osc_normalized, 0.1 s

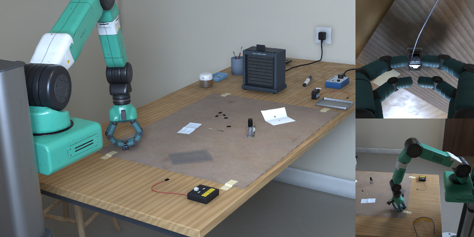R 494 117 10, -6 -6 -100, 70 -71 0, 17, tips 18 -16 131, 18 17 130, -18 12 128, -18 -11 128. Camera -916 -1122 752, 77 55 -33, 57 -82 -4

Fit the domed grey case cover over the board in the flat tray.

[-0.013, -0.011, -0.006, 0.009, -0.010, 0.000, 0.97, 0.000, 0.000, 0.000, 0.000, 0.000, 0.000, 0.000, 0.000, 0.000, 0.000, 0.000, 0.000]
